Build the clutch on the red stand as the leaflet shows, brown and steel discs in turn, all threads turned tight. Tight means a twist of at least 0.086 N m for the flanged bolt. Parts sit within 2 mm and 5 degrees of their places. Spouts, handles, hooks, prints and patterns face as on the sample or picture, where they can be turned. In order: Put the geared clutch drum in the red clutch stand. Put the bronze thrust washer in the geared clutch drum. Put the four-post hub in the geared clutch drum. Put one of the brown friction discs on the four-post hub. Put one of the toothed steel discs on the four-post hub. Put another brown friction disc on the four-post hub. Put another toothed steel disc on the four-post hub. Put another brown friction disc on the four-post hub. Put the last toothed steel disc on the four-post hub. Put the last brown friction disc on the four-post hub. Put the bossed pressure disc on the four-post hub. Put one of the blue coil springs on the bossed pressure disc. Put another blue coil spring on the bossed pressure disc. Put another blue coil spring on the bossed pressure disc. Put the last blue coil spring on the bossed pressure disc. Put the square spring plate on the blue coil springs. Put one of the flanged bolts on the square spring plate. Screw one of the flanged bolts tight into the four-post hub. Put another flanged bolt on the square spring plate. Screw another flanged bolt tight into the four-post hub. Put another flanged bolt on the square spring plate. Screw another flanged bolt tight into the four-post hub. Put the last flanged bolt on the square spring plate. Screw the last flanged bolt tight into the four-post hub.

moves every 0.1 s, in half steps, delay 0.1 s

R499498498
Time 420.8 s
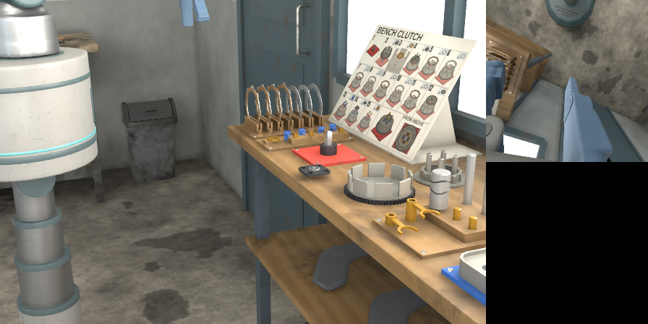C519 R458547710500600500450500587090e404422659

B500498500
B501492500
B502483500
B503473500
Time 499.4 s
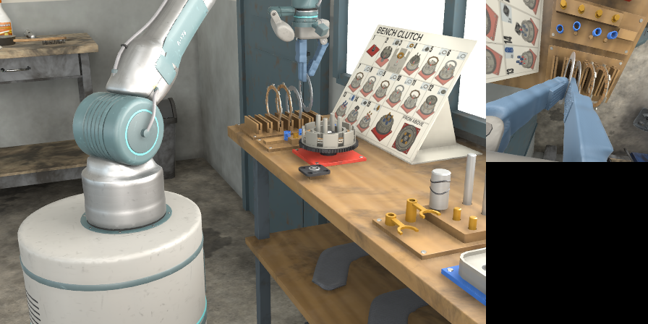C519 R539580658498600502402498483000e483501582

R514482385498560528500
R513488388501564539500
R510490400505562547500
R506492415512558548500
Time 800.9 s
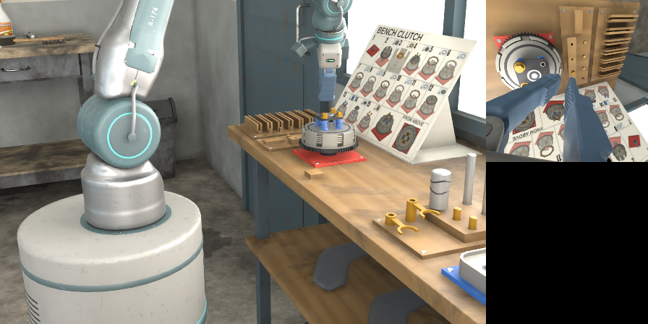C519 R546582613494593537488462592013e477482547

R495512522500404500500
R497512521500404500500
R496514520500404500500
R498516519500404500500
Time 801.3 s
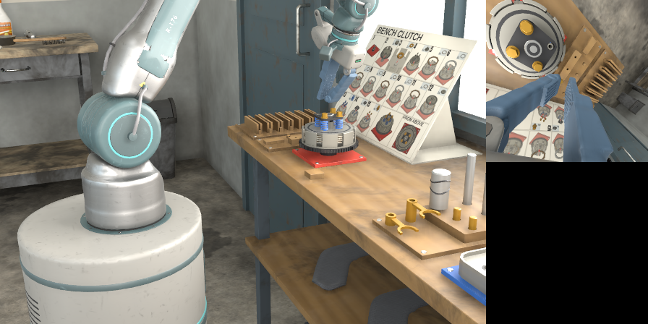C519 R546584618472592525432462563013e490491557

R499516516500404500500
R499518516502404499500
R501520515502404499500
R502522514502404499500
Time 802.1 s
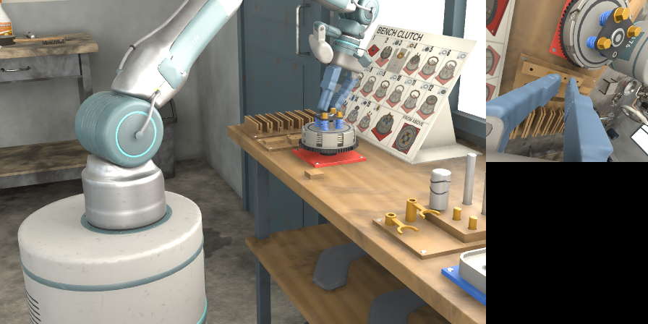C519 R547594625470593479425463445013e498509578

R505538511504406498500
R504536509504418498500
R505530506502438499500
R504516503502464499500
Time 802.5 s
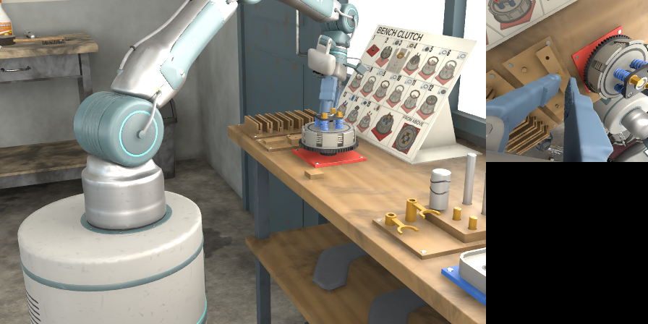C519 R549602627487594468472466411013e494510583

R502506499
hold
hold
hold
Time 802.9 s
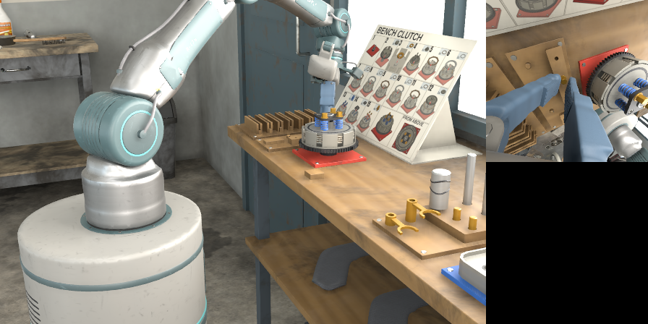C519 R549604627491594467481466408013e494510583

hold
hold
R498498496
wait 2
R498504492499502498500
R498512486499504498500
R498516486500504500500
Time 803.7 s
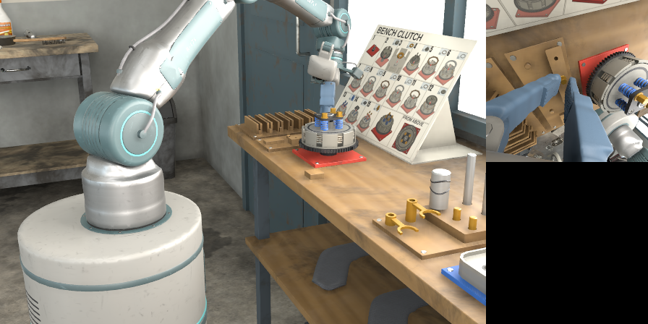C519 R549605627491594467480466408013e494510583

R498514492
R499512498
R499510498
R499504498
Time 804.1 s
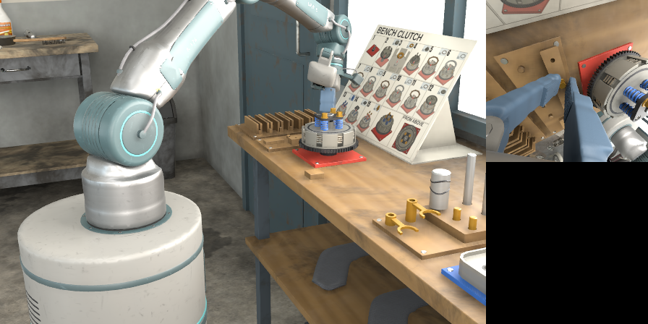C519 R549608626490594467478466409013e494511583

hold
hold
R499500498500500500487
hold
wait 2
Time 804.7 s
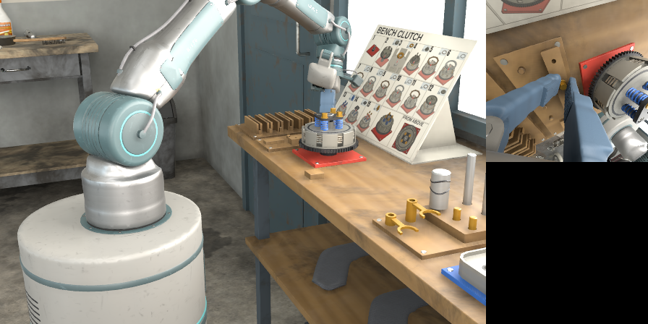C519 R549609626490594467478465409010e494511583

hold
hold
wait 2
R499494498
R499486498
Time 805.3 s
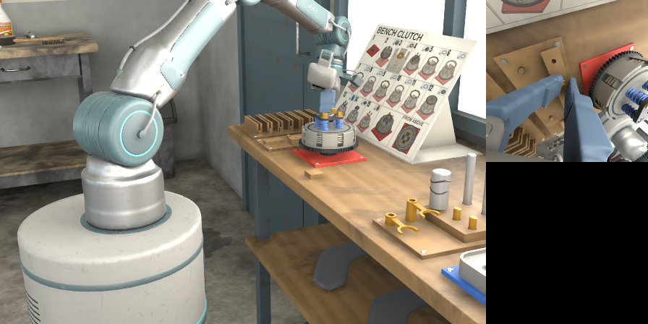C519 R549609626490594467478465409009e494511583

R498480496
R498480496
hold
hold
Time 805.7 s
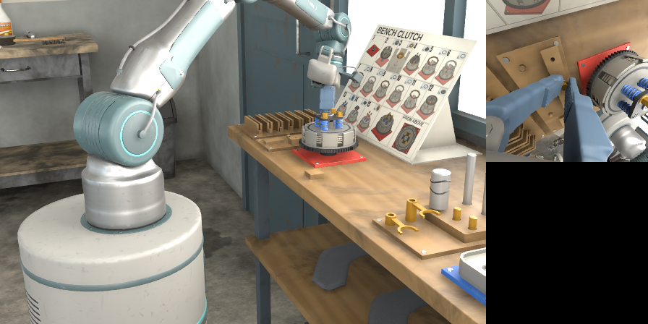C519 R549606626490594467478466409009e494510583

hold
hold
R498482496
R498468496500496500500
R498452492500486500500
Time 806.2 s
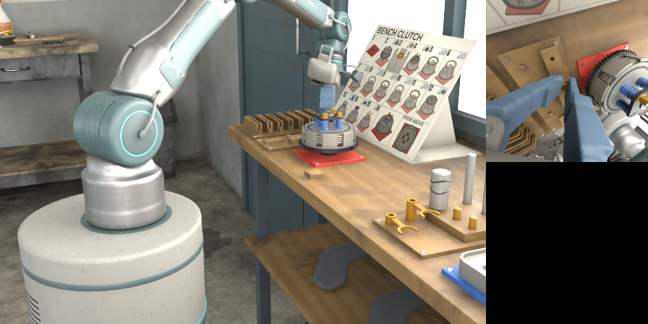C519 R549604626490594467479465409009e493509582

R498446486500476500500
R497446479500468500500
R495450476500464500500
R496456473497464499500
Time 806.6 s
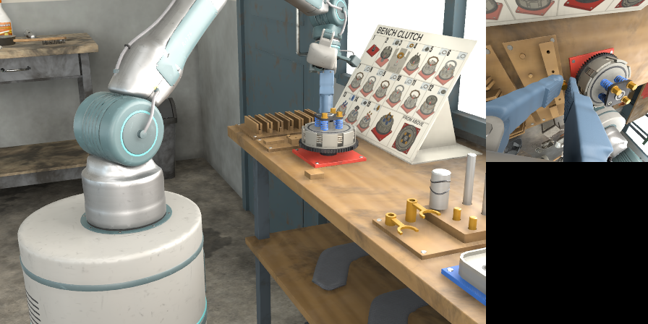C519 R548594623496594466496466406009e488502578

R495462471497464499500
R494468469498462501500
R493470466500462500500
R492474464500462500500
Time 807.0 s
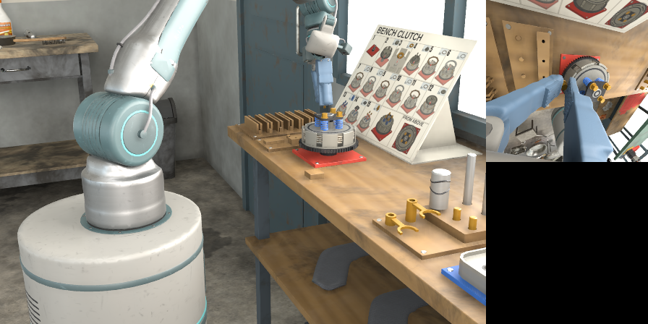C519 R547587617506594465521465409009e482494572

R491478462499462498500
R490482460499462498500
R491484458500462500500
R489488454498464501500
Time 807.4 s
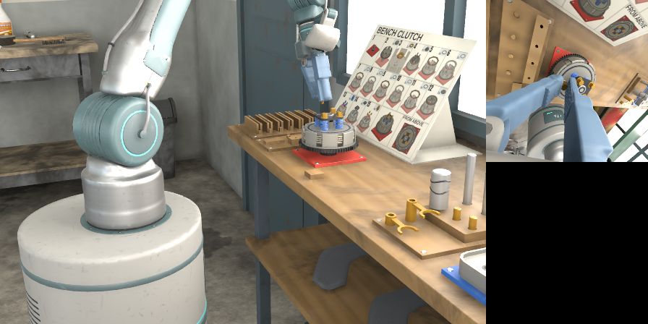C519 R545583610516593468545464418009e475487564

R487494451498466501500
R488500457500474500500
R491504467500482500500
R493510481500490500500
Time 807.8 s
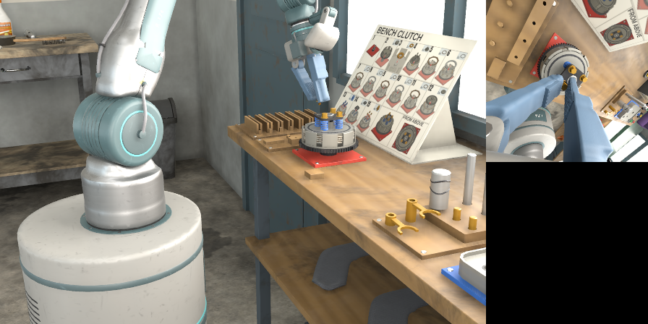C519 R543583601522593472561464430009e469482556

R496514491
hold
R499502498
hold
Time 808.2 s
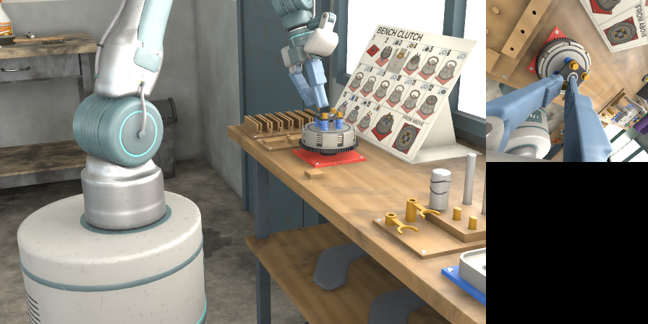C519 R543585599523593473563464431009e469481556

hold
R499500498498498496500
R499502498495498494500
R498504496493500490500
R498504496494500492500
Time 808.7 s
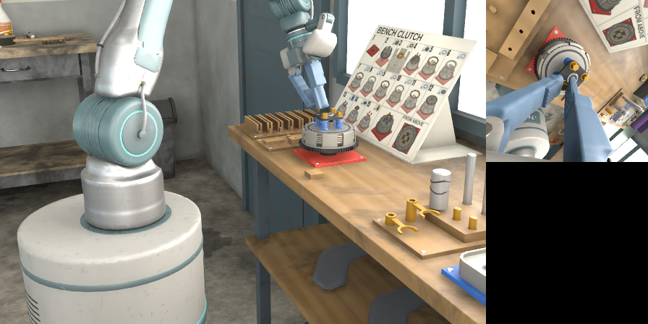C519 R543586599527591470562460433009e469482557

R498506496497500495500
R498506496
R498508496
R499506498
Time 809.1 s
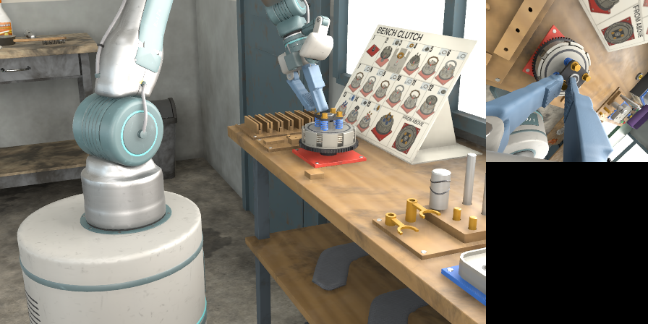C519 R543588599529590469561457434009e469482558

R499504498
hold
R499502498500500500500
hold
R499502498500504500500
R498502496500524500500
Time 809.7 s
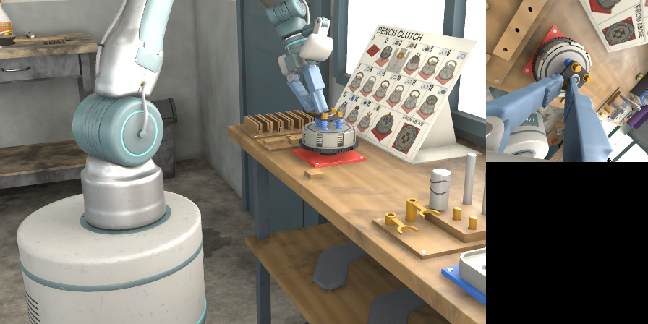C519 R543588599529590468561457433009e469482558

R496502495500548500500
R493502495502572499500
R493502495502584499500
R491502495502590499500
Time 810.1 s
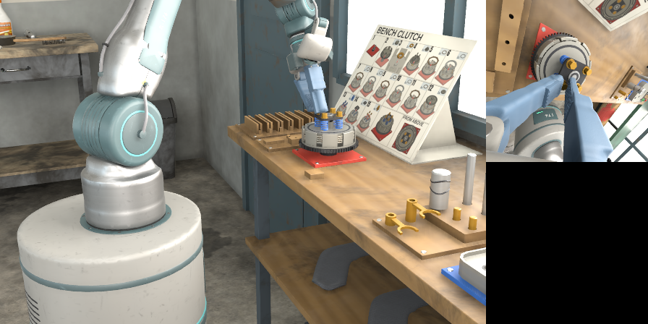C519 R542588599512590459526457414009e476487563

R492502497502586499500
R492502497502572499500
R495502498500552500500
R496502497500530500500
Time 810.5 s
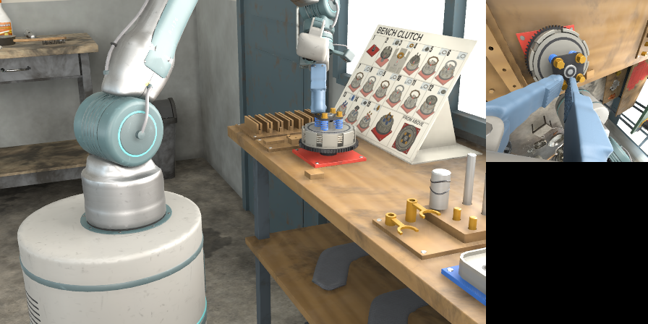C519 R540588599491590458481457412009e483491566

hold
hold
R498502496500500500510
R499502498500500500504
hold
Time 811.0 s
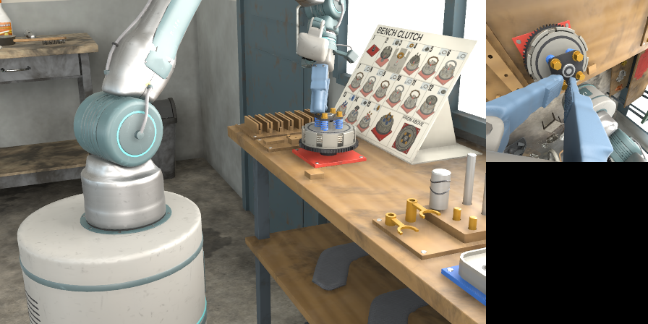C519 R540588599489590459476457413009e484492566

hold
R497500499
R499498498
R498492496
R499482498
